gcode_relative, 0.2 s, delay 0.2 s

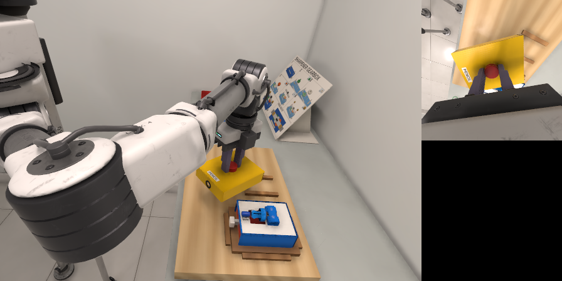R 632 212 166, 0 0 -100, 55 83 0, 29. Base. Camera 709 -252 546, -24 80 -56, 93 34 9

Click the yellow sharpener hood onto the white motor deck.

G91 G1 X10.2 Y-15.5 Z0.5 A-0.6 B0.0 C-8.5 S0.4
